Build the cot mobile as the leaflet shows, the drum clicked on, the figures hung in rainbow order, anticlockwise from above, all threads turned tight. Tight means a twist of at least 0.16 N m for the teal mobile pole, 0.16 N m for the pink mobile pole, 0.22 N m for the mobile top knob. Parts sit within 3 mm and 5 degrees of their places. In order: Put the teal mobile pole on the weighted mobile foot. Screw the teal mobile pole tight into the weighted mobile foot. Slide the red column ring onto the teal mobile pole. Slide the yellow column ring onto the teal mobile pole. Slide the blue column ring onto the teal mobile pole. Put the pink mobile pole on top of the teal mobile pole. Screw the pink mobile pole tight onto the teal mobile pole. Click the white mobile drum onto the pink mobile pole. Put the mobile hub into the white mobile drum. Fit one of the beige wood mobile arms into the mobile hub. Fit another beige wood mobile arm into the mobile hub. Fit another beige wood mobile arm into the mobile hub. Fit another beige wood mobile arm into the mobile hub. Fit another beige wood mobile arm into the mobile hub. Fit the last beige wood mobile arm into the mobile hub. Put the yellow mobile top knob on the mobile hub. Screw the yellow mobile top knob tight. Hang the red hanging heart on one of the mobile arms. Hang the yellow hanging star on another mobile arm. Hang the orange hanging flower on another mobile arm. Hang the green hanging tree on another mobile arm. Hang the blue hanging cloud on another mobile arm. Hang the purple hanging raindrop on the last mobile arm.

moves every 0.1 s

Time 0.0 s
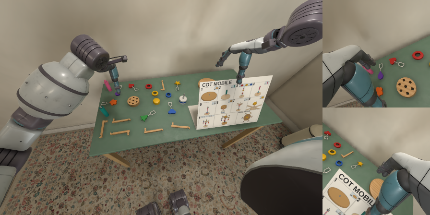C554 R586582363501600500466501594119t521486652i530630654m506630655e642457264 L440604368500600499534499406119t522514652i530370654m506370654e376593266 E480554

hold
hold
R501500501e502502499
R502499502500500499500e506506498
R504499503e510510497
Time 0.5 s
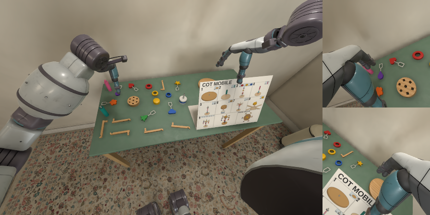C554 R586582364501600500466501594119t521486652i530630654m506630655e643457263 L440603368500600499534499406119t522514652i530370654m506370654e376593266 E480554

R505498504500499498500e514514497
R506499504500498498500e518519496
R505498505499498498500e520523496
R505499504498497498500e522528496
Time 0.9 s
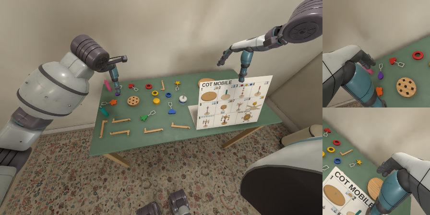C554 R588581366504600499464503593119t521486652i530630654m506630655e650465262 L440603368500600499534499406119t522514652i530370654m506370654e375593266 E480554

R504498504498496498500e524532497
R502498503497495498500e525536498
R500498501496493498500e524539500
R497498499495491499500e523543502
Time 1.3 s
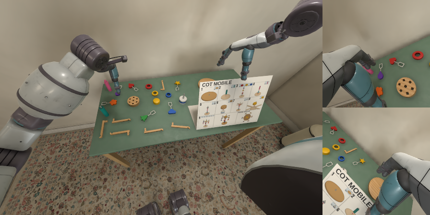C554 R589581366506600495457507590119t521486652i530630654m506630655e660479261 L440603368500600499534499406119t522514652i530370654m506370654e375593266 E480554

R494496498495489500500e521544504
R490495496495486500500e519546507
R487494495494484501500e516547511
R484492493494482502500e513548514
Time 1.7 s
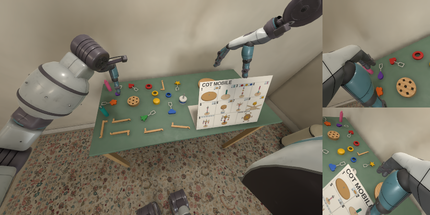C554 R585578364507599489439513578119t521486652i530630654m506630655e667497264 L440603368500600499534499406119t522514652i530370654m506370654e375593266 E480554

R482490492494481503500e510546516
R481488491495479503500e506546520
R480486491496478504500e503545522
R480485491497477504500e500541523
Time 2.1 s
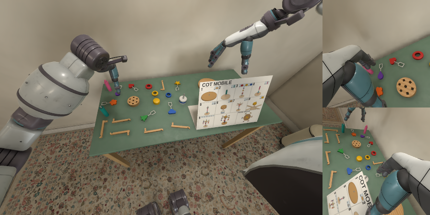C554 R577573360506599485418514556119t521486652i530630654m506630655e670515270 L440604368500600499534499406119t522514652i530370654m506370654e375593266 E480554

R481484490497477505500e498538523
R483484490498478505500e496532522
R485483491499479505500e494528522
R487485492499481504500e493525520
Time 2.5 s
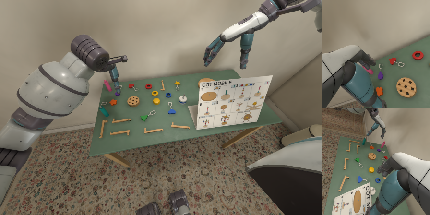C554 R570567357504599486404508528119t521486652i530630654m506630655e669528279 L440604368500600499534499406119t522514652i530370654m506370654e376592266 E480554

R489487493499484504500
R491489494500486503500
R493491495500489503500
R495494497500492502500
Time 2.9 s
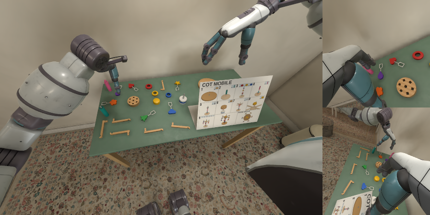C554 R567562354502599487401504509119t521486652i530630654m506630655e667536285 L440603368500600499534499406119t522514652i530370654m506370654e376593266 E480554

R498496498500496501500
hold
hold
hold
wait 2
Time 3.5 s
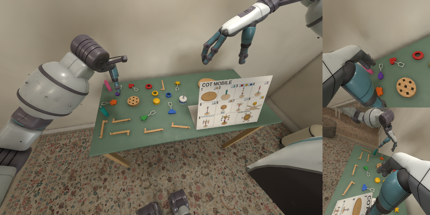C554 R566562354502599487400503507119t521486652i530630654m506630655e666537286 L440603368500600499534499406119t522514652i530370654m506370654e376593266 E480554

B499497501
B497492503
B494486506
B491481508
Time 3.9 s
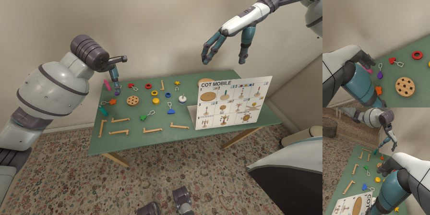C554 R566562354503599487400504507119t521486652i530630654m506630655e666537286 L441604368501600499534499406119t522514652i530370654m506370654e375593266 E480554

B489476510
B487472512
R500500500 B486469514
B485466515
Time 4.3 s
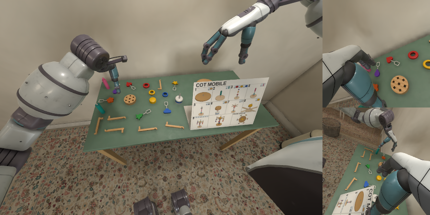C554 R566562354502599487400503507119t521486652i530630654m506630655e665537286 L441603368500600499534499406119t522514652i530370654m506370654e374593267 E480554

B484463516
B483461516
B483460517
B483460517
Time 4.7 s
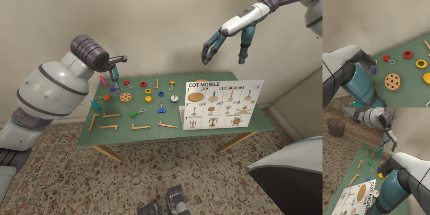C554 R566562354502599487400503507119t521486652i530630654m506630655e666537287 L440603368500600499534499406119t522514652i530370654m506370654e375593266 E480554

B483461517
B483463515
B484465514
B486468514
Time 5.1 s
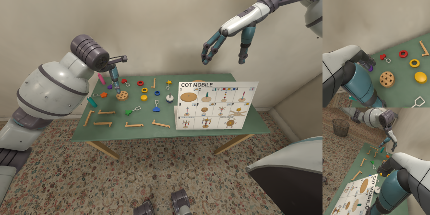C554 R566562354502599487400503507119t521486652i530630654m506630655e665537286 L440603368500600499534499406119t522514652i530370654m506370654e374593267 E480554

B488471513
B490476510
B491481508
B493486506
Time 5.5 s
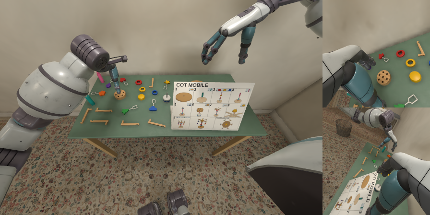C554 R566562354502599487400503507119t521486652i530630654m506630655e665537286 L440604368500600499534499406119t522514652i530370654m506370654e374593266 E480554

B496491504
hold
hold
hold
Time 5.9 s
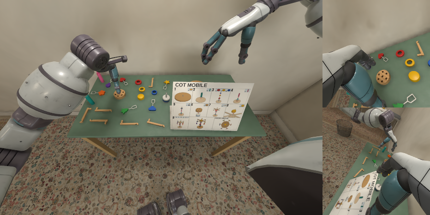C554 R566562354502599487400503507119t521486652i530630654m506630655e666537286 L440604368500600499534499406119t522514652i530370654m506370654e376593266 E480554

hold
hold
hold
hold
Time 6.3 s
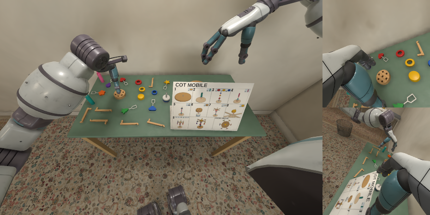C554 R566562354502599487400503507119t521486652i530630654m506630655e666537287 L440603368500600499534499406119t522514652i530370654m506370654e375593266 E480554

hold
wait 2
Ri501500500m501500500
Ri503500500m502500500
Ri503500500m503500500
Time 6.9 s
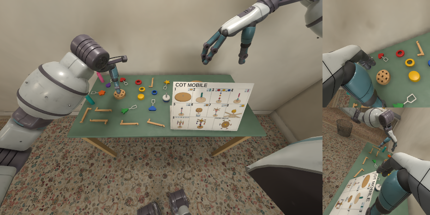C554 R566562354502599487400503507119t521486652i531629654m507630655e666537287 L440603368500600499534499406119t522514652i530370654m506370654e375593266 E480554

hold
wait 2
Ri501500500
Ri501499501
R495498501t500503501i500494501m500496500 L496498497500501500500
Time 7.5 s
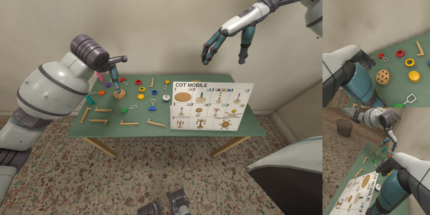C554 R566562354502599487400503507119t521486652i534630654m509630655e666537287 L440603368500600499534499406119t522514652i530370654m506370654e376593266 E480554

R487496501t500507501i500490501m500493500 L490495493500502500500
R473493503501500501500t500510501i500489500m500490500 L478489485500504500500
R459490505501501501500t500511500m500489500 L467484477500506500500
R448487506501501501500t500510500i500495499m500489500 L458479472500507500500
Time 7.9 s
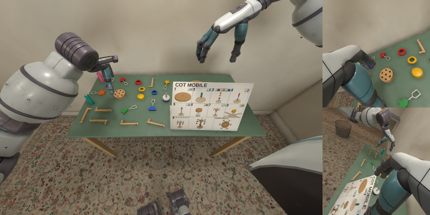C554 R556559355501599487400502508101t522497653i534616655m509620654e660548297 L433599363500600499529500404119t522514652i530370654m506370654e369590259 E480554

R443486506t500510500i500493500m500489500 L455478469500508500500e465482456
R442488507501500500500t500510500i500491500m500489500 L454477468500509500500e465479453
R442489507502500499500t500511500i500489500m500489500 L454476468500509499500e468478452
R442491507502500498500t500511500i500489500m500489500 L455476468500509499500e472479451
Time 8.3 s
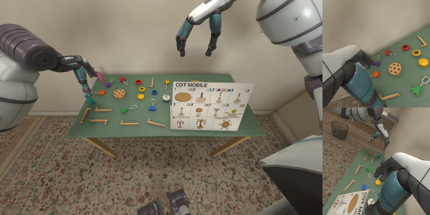C554 R533554358501599489400502508076t522509653i533606655m509605654e641560319 L415590350500600500517500401119t522514652i530370654m506370654e355583240 E480554

R441492508501500497500t500511500i500489500m500489500 L455475468500508500500e474477450
R441495508501500496500t500510500i500489500m500489500 L455477468500508500500
R441497508501500496500t500509500i500495500m500495500 L454478468499508500500
R441498508502500496500t500502500i500495500m500495500 L455477469499509499500
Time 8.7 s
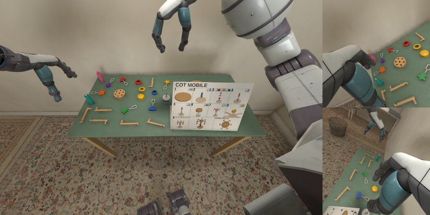C554 R510552362507599490401508508051t522522653i533593655m509593655e617561337 L397581337499600500505500400119t522514652i530370654m506370654e346573220 E480554

R441500508502500496500t500502500i500496500 L457477470500508499500
R441503508502500496500t500503500i500497500e445492525 L465482476500506499500
R441506508502499496500i500498499m500498499e444491522 L475487483500504500500
R441509509502499496500t501513498i500493499m500494498e445493518 L487493491499503500500
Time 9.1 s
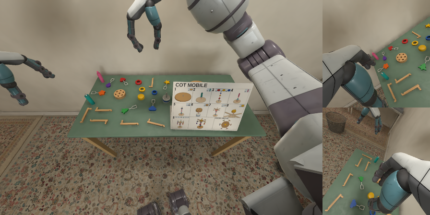C554 R486552365513599491401514508044t522525653i533589655m509590654e594559348 L382573328500600500496500400119t522514652i530370654m506370654e342565205 E480554

R442513510501499496500t500501500i501500500m501500500e446495515 L494497497
R443515510501499496500i500502500m500502501
R444518509501499496500m500503501 L500501500
R444519508502499497500
